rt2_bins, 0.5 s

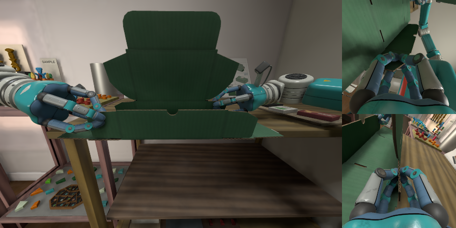R 504 -136 50, 1 98 -22, 93 -9 -35, 1, tips 0 -7 122, 7 0 123, 0 7 122, -8 0 123. L 380 138 51, -3 -95 -32, 58 -28 76, 1, tips 0 8 122, 8 0 123, 0 -6 122, -6 0 122. Base. Head 0 17. Camera 170 0 124, 96 0 -30, 0 -100 0

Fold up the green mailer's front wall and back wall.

0 127 128 128 128 124 129 255 128 128 128 128 128 128 128 128 129 128 128 128 121 128 128 136 77 106 255 128 129 128 128 128 127 128 128 128 128 128 128 128 128 128 128 128
